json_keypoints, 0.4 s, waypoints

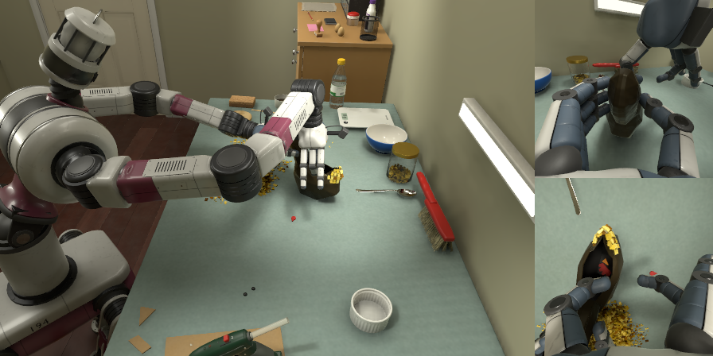R 749 -452 136, 10 -17 -98, -83 -56 1, 35, tips 0 -27 129, 23 101 131, 0 25 130, -23 102 129. L 770 -350 151, 38 -92 -11, -92 -39 -1, 40, tips 0 31 145, 23 -26 146, 0 -27 147, -23 -27 146. Camera 20 -1050 791, 53 60 -60, 75 -66 1
{"right": {"points": [737.4, -431.7, 253.9, 771.8, -436.3, 135.8, 726.7, -467.0, 136.5], "thumb": [0.0, -26.9, 128.8], "index": [23.0, 100.9, 130.7], "middle": [0.0, 25.4, 130.5], "ring": [-23.0, 102.1, 129.4]}, "left": {"points": [723.6, -239.5, 163.5, 741.7, -361.2, 150.5, 797.5, -337.9, 150.8], "thumb": [0.0, 30.7, 144.9], "index": [23.0, -26.0, 146.1], "middle": [0.0, -27.5, 146.7], "ring": [-23.0, -26.6, 146.2]}}

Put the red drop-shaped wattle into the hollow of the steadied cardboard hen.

{"right": {"points": [690.6, -443.6, 214.6, 717.8, -428.8, 95.4, 695.8, -479.9, 97.0], "thumb": [0.0, -26.7, 128.8], "index": [23.0, 103.2, 128.5], "middle": [0.0, 25.6, 130.9], "ring": [-23.0, 102.3, 129.5]}, "left": {"points": [724.0, -239.3, 164.3, 749.2, -358.1, 151.3, 791.0, -340.6, 151.6], "thumb": [0.0, 24.7, 143.1], "index": [23.0, -25.0, 146.1], "middle": [0.0, -23.7, 146.1], "ring": [-23.0, -24.1, 146.0]}}
